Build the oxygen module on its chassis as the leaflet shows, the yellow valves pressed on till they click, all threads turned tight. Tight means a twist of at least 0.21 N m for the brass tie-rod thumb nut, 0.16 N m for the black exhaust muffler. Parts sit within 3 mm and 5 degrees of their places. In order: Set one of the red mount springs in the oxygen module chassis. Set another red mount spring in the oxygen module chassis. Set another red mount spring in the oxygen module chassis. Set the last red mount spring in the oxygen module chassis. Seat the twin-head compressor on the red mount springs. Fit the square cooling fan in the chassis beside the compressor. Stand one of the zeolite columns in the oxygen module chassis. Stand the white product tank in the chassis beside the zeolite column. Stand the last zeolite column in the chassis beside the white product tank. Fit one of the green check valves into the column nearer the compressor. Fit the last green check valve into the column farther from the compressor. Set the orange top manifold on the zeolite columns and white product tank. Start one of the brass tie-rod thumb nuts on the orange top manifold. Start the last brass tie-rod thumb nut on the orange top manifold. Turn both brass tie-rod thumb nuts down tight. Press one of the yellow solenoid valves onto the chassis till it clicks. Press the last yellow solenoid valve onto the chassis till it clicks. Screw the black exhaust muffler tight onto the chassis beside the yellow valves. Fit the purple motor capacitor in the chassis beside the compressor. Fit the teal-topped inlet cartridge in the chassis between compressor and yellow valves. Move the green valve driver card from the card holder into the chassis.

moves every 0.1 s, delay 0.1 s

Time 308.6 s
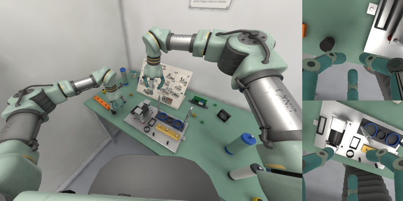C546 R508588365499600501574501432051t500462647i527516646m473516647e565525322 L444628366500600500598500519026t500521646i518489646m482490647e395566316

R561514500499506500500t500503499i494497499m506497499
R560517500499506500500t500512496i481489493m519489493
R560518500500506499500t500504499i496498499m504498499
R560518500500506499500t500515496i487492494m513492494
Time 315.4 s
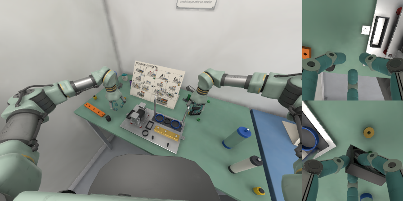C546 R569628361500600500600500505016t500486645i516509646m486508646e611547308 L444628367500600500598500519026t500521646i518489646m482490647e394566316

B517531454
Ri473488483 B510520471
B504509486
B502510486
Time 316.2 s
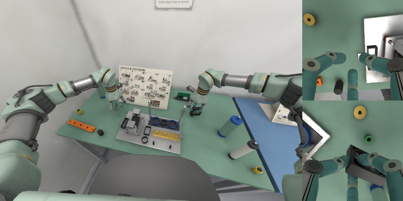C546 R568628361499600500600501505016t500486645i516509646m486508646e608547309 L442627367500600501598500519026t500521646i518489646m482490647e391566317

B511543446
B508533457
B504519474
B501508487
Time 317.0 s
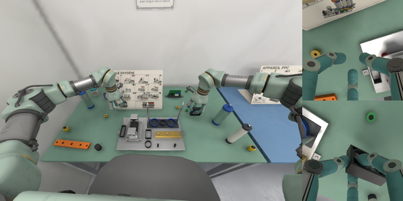C546 R568628360499600500600501505016t500486645i516509646m486508646e607546307 L442627366499600501598501518026t500521646i518489646m482490647e390566316

B499548441
B499542447
Rt500516492i473488482m528488481 B499530460
B500515478
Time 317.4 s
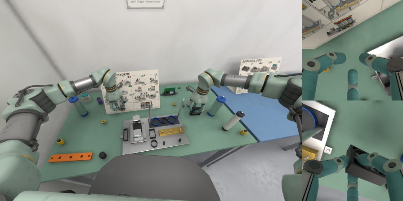C546 R571627360501600500600499505016t500486645i516509646m486508646e615547307 L445629367501600500598499519026t500521646i518489646m482490647e398566316

hold
hold
hold
hold
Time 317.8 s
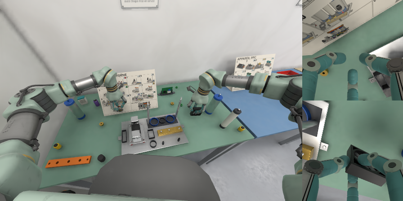C546 R569628360499600500600501505016t500486645i516509646m486508646e610547306 L444628366500600500598500518026t500521646i518489646m482490647e393566316

hold
hold
hold
hold
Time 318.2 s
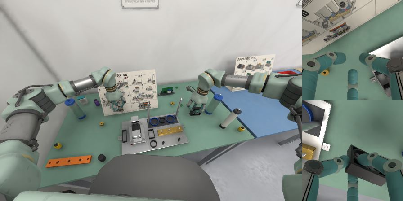C546 R570628360500600500600500505016t500486645i516509646m486508646e612546307 L444628367500600500598500519026t500521646i518489646m482490647e395566316

hold
hold
hold
R498488497 L487493499500496500500t500506500i505497500m495497500
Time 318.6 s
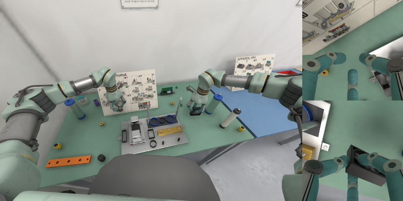C546 R569628360500600500600500505016t500486645i516509646m486508646e611547307 L444628366500600500598500519026t500521646i518489646m482490647e394566316

R496477495 L474487499500492500500t500514500i512493500m488493500
R490466488500496500500 L458480499500488500500t500521500i519489500m481489500
R483463478500491500500t500515492i472488482 L451477498500485500500t500518500i516491500m484490500
R474468466500484499500 L445474498500483500500i510494500
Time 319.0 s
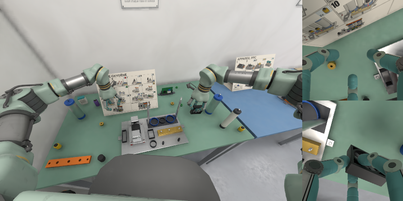C546 R566618356500600500600500510016t500486645i516509646m486508646e612540305 L431622366500600500595500532064t500541646i534480646m466480647e387562311

R466477459500479499500 L444473499500483500500t500504500
R460485457500476499500 L443473500500483500500m498499500
R456489459499475500500 L443474500500483500500
R452492464499475500500 L443474499500483500500
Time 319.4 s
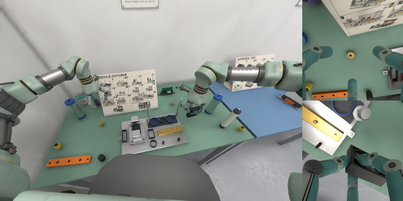C546 R552611342501600501592499538016t500486645i516509646m486508646e610535306 L410613367500600500585499552073t500545646i538478646m461477647e378556303

R448492469500475500500 L444473499500483500500
R444492475500475500500 L444473499500482501500
R442491480500474499500 L444474499500483501500
R441491484500474500500 L445476499500483501500
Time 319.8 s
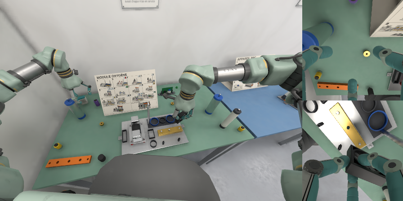C546 R532609332502600501575498566016t500486645i516509646m486508646e597531314 L388603367500600500571500570073t500545646i538478646m461477647e373551298

R441491487500475500500i471488481m529488480 L448480499500484500500
R442492489500475500500 L458492498500486500500
R442492490500475500500 L470503498500490501500
R441492489500475500500 L484507498500494501500
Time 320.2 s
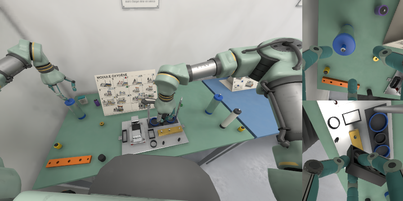C546 R510606328502600501549498587016t500486645i516510646m486508646e576528321 L372600367501600500557499582073t500545646i538478646m461477647e373548296

R441491489501475500500
R441491489501475500500
R442492489501475501500
R442496489500475501500
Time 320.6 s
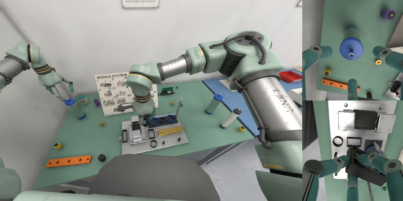C546 R487603324502600503518497598016t500486645i516510646m486508646e554526323 L370601367500600500555500583073t500545646i538478646m461477647e373549296

R442502489500475501500t500514493m529489481
R446514490501476500500 L502498499
R452527491501479500500
R465541494501486501500
